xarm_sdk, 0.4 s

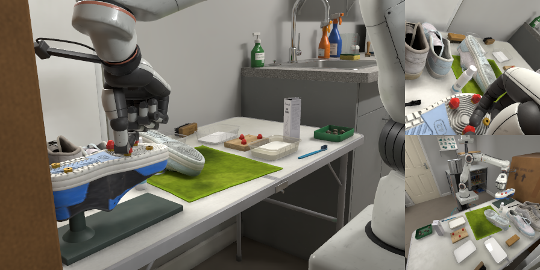R 496 321 858, 4 -2 -100, 59 -80 4, 3, tips 25 49 155, 26 81 157, 9 64 89, -14 61 79, -32 59 72. Base. Camera -112 767 1072, 66 -71 -24, -74 -67 -3
arm.set_servo_cartesian([495.6, 321.0, 857.9, 177.8, -0.9, 36.4])
arm.set_gripper_position(18)
arm.move_thumb(25.2, 48.7, 154.8)
arm.move_index(26.0, 81.4, 156.9)
arm.move_middle(9.5, 64.3, 89.2)
arm.move_ring(-14.4, 61.2, 79.3)
arm.move_little(-31.7, 59.2, 72.4)
base.move(0.0, 0.0, 0.0)

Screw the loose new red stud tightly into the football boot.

arm.set_servo_cartesian([493.8, 322.9, 857.0, 177.5, -0.2, -1.2])
arm.set_gripper_position(0)
arm.move_thumb(25.8, 57.3, 150.6)
arm.move_index(27.7, 72.1, 151.7)
arm.move_middle(9.5, 64.3, 89.1)
arm.move_ring(-14.8, 61.3, 79.7)
arm.move_little(-30.5, 59.1, 73.1)
base.move(0.1, 0.0, 0.0)
